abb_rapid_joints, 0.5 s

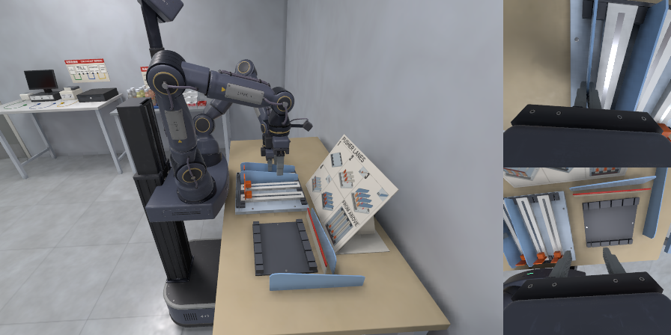R joints -21 4 -18 105 -20 73 9, 380 -260 1093, 0 0 -100, 0 -100 0, 60. L joints 4 43 26 117 -56 46 -116, 386 99 876, 0 0 -100, 0 -100 0, 3. Torso joints 537. Base. Camera 281 -960 1500, 1 86 -50, 100 -3 -4
T_ROB_R: MoveAbsJ [-20.9,4.5,-17.8,104.9,-19.6,73.1,9.1], vmax, fine, tool0;
T_ROB_R: g_MoveTo 60.2;
T_ROB_L: MoveAbsJ [3.8,42.5,25.8,116.9,-55.6,45.9,-115.6], vmax, fine, tool0;
T_ROB_L: g_MoveTo 2.8;
Set_torso [536.9];
Set_base [0.0,0.0,0.0];

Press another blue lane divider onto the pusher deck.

T_ROB_R: MoveAbsJ [-20.9,4.6,-17.8,104.6,-19.5,73.2,9.1], vmax, fine, tool0;
T_ROB_L: MoveAbsJ [3.7,43.6,25.0,116.8,-56.6,45.0,-115.1], vmax, fine, tool0;
T_ROB_L: g_MoveTo 0.0;
Set_torso [536.0];
Set_base [0.0,-0.1,0.0];
